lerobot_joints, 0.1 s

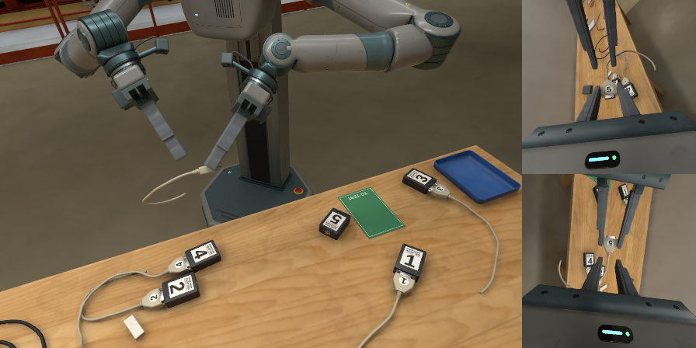R joints 70 -1 -61 80 -116 74 -68, 671 238 258, 21 61 -77, 60 54 59, 30. L joints 51 67 -59 129 -145 54 6, 644 293 230, 78 -25 -57, -60 -54 -59, 38. Torso joints 755. Camera 1059 636 645, -66 -37 -65, -43 90 -7
{"right_j1.pos": 69.9, "right_j2.pos": -0.7, "right_j3.pos": -60.6, "right_j4.pos": 80.3, "right_j5.pos": -116.4, "right_j6.pos": 73.7, "right_j7.pos": -68.2, "right_grip.pos": 24, "left_j1.pos": 51.1, "left_j2.pos": 66.9, "left_j3.pos": -59.3, "left_j4.pos": 129.2, "left_j5.pos": -145.4, "left_j6.pos": 54.4, "left_j7.pos": 6.3, "left_grip.pos": 30, "t1.pos": 755.2}

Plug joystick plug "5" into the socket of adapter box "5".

{"right_j1.pos": 69.8, "right_j2.pos": -0.7, "right_j3.pos": -60.6, "right_j4.pos": 80.2, "right_j5.pos": -116.4, "right_j6.pos": 73.6, "right_j7.pos": -68.2, "right_grip.pos": 24, "left_j1.pos": 51.1, "left_j2.pos": 66.8, "left_j3.pos": -59.2, "left_j4.pos": 129.0, "left_j5.pos": -145.4, "left_j6.pos": 54.3, "left_j7.pos": 6.3, "left_grip.pos": 22, "t1.pos": 755.1}
